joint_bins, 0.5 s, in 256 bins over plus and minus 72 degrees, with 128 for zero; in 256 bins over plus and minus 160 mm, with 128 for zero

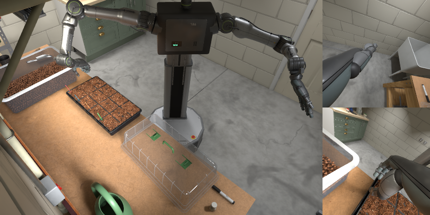R joints -50 100 92 -69 85 15, 106 -753 1010, -15 -7 -99, -85 52 10, 38, tips 18 28 148, 25 84 149, 5 84 149, -14 84 144, -33 87 130. L joints 9 72 108 57 -65 107, 628 560 1140, 51 -55 -67, -44 -83 35, 33, tips 67 -124 89, 31 -166 121, 5 -182 121, -21 -172 116, -48 -146 102. Torso joints 851. Camera 1492 -208 2075, -69 3 -73, 3 100 1

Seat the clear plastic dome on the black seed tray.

129 108 141 79 129 123 86 128 128 128 128 128 128 128 128 128 128 128 128 128 128 128 128 128 128 128 128 128 75 128 128 128 128 128 128 128 128 128 128 128 128 128 128 128 128
